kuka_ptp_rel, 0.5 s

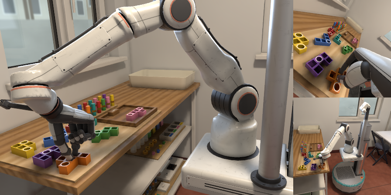R joints -48 31 87 -64 108 103, 501 308 48, 1 -4 -100, 15 -99 4, 0, tips 21 52 176, 23 81 178, 9 62 105, -14 57 94, -30 56 84. Torso joints 355. Base. Camera -63 840 426, 46 -85 -27, -89 -46 -5

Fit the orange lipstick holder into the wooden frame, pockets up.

PTP_REL {A1 -0.05, A2 0.41, A3 0.31, A4 0.43, A5 -0.85, A6 0.80}
SET_thumb({thumb_x 0.3, thumb_y -1.0, thumb_z 0.6})
SET_index({index_x -0.4, index_y -3.8, index_z 0.7})
